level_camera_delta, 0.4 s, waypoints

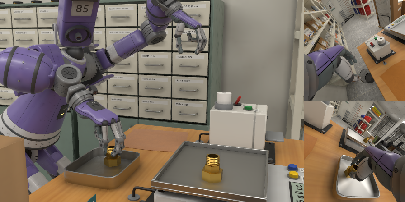R -105 295 790, 16 98 -12, 78 -20 -60, 18, tips 15 31 123, 25 63 125, 6 63 124, -10 43 56. L 128 56 1132, 0 100 0, -94 0 34, 42, tips 15 -18 124, 24 -75 125, 7 -75 125, -10 -40 66. Camera 333, 0 20 98, 100 0 0

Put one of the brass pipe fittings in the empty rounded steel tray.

R500503500500500500504t500497500i500502500m500502500r500500500 L500500500500500500499t500500500i500501500m500501500r499500500
